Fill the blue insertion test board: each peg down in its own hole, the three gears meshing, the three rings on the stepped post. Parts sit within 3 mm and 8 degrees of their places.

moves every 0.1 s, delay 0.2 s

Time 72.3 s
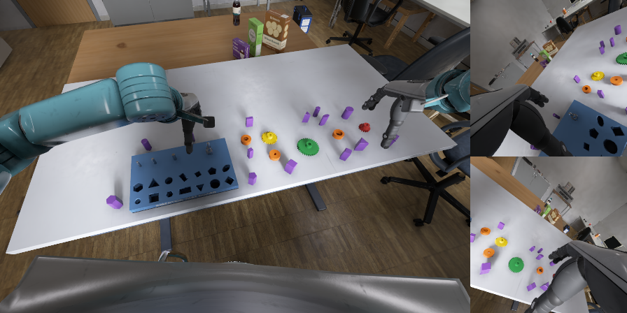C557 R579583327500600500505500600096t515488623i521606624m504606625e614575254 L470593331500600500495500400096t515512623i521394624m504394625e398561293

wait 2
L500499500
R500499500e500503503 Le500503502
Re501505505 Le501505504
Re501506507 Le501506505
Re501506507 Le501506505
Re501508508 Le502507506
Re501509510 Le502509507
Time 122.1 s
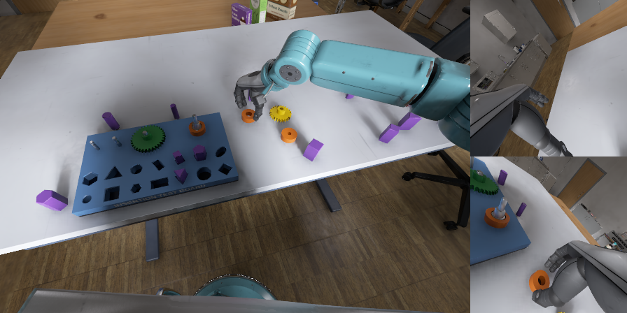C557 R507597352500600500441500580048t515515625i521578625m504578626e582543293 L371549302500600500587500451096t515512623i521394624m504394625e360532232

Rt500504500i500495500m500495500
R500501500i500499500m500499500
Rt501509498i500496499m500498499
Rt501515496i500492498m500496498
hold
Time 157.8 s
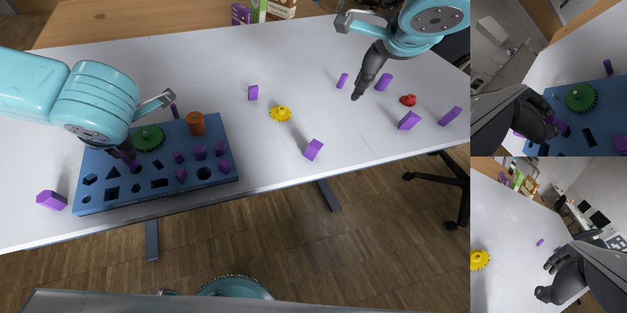C557 R562564335500600500555500584035t515522624i521572626m504572625e609511272 L440584306499600501585502448016t515469624i521438625m504438625e392520290

hold
hold
L500500500
L500501500499500501500
L501503500e506496503
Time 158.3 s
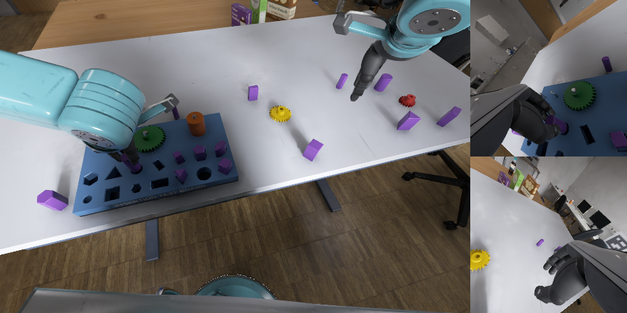C557 R562565335500600500555500584035t515522624i521572626m504572625e609511272 L440585306499600501585501448016t515469624i521438625m504438625e393520290

L501505500499500501500e506495503
L500505499e503496501
L500505499e502499501
L500506499e503502502
L500507501e501501501
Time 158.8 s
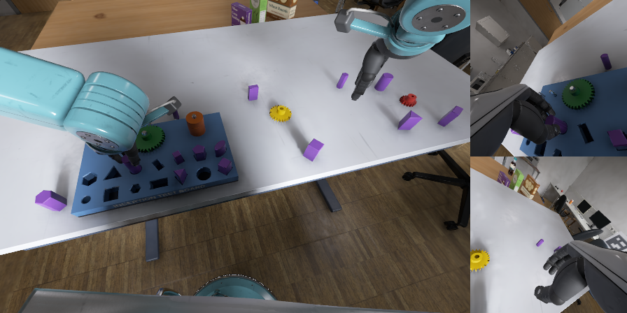C557 R562564334500600500555500584035t515522624i521572626m504572625e609510271 L440586305498600499585502448016t515469624i521438625m504438625e394518290

L500506501
L500505499
L500506499
L500506501
L499505500
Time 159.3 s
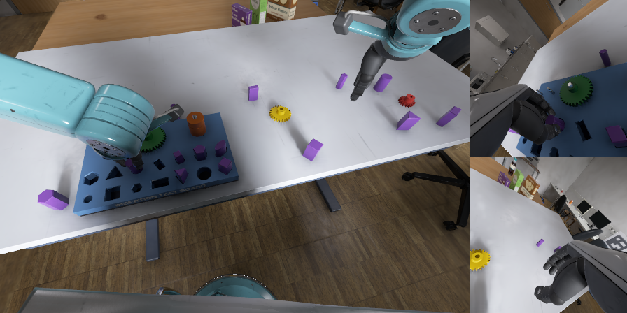C557 R562565335500600500555500584035t515522624i521572626m504572625e609511272 L440590305498600499585502448016t515469624i521438625m504438625e395520292

hold
hold
R510500498500503500500 L500502500t501484495m501506497
R521499494500506500500 L500501500t500493498i500505499m500503499
R534498489500509500500 L500500500t500501500i500499500m500499500e501496500
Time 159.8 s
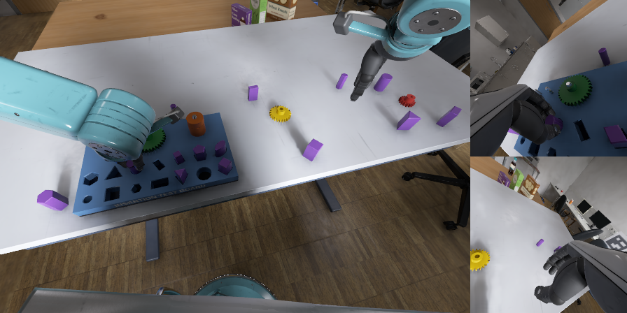C557 R563565335500600500555500584035t515522624i521572626m504572625e609511272 L440591306498600500585502448016t515469624i521438625m504438625e395521292

R543498486500512499500 Li500499500e501492500
R549499484500513499500 L500499500t500501500i500498500m500498500
R550500484500514500500 L501497500t500502500i500498500m500498500e502492500
R550499484500514500500 L504491502500501500500t500503500i500497500m500497500e506489500
R550499484499513500500 L511485506500504500500t500502500
